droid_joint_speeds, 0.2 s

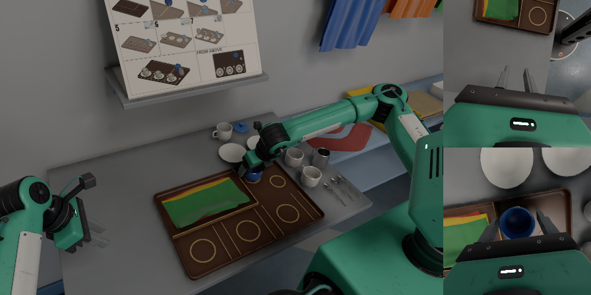R joints 103 22 -105 108 -102 75 -93, 579 -26 40, 34 0 -94, 1 -100 0, 84. L joints 71 90 -56 103 122 -96 -71, 444 487 156, 1 -49 -87, -100 0 -1, 30. Torso joints 476. Base. Camera 0 461 774, 65 -39 -65, -46 -88 8

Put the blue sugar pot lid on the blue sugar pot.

[0.09, 0.03, 0.08, 0.01, 0.12, 0.08, -0.05, 0.24, 0.00, 0.00, 0.00, 0.00, 0.00, 0.00, 0.00, 0.73, 0.000, 0.000, 0.000, 0.00]
